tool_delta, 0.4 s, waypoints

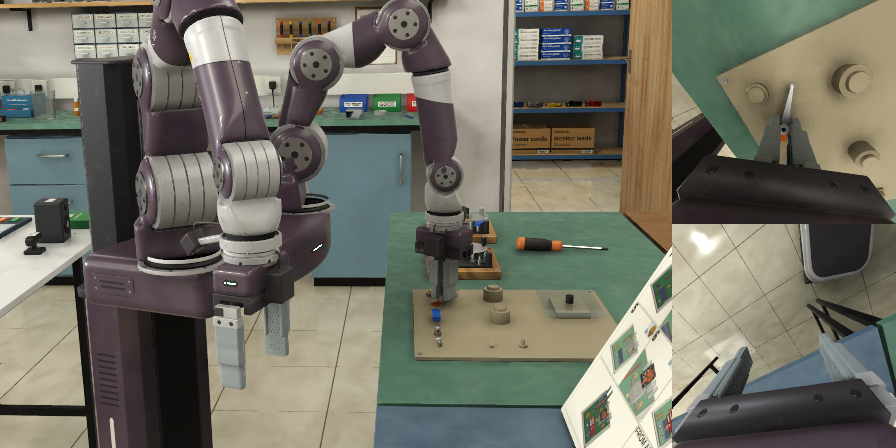R -101 390 965, 0 100 0, 41 0 91, 94. L 189 505 1566, 0 100 0, 80 0 -60, 15. Base. Camera 529, 0 23 97, 100 2 0

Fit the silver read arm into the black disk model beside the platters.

R500500500500500500500 L504499464500500491495
